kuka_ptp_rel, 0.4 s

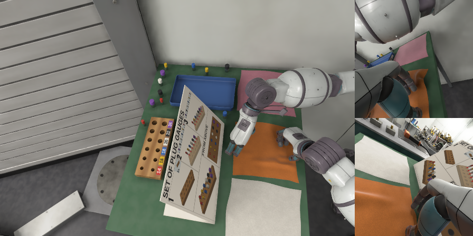R joints 40 22 -15 79 49 -73 -41, 772 -222 30, 5 -3 -100, 65 76 1, 44, tips 21 26 153, 30 90 154, 6 91 154. L joints 47 12 -55 92 50 -68 -25, 589 -186 31, 5 0 -100, -18 98 0, 43, tips 21 -26 153, 30 -90 155, 6 -90 155. Torso joints 555. Base. Camera 911 193 945, 10 -53 -84, -99 3 -14

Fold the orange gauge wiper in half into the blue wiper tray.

R: PTP_REL {A1 -0.04, A2 0.10, A3 0.07, A4 -0.34, A5 0.39, A6 0.14, A7 -0.67}
L: PTP_REL {A1 0.13, A2 -0.29, A3 -0.15, A4 -0.66, A5 0.47, A6 -0.04, A7 -0.53}
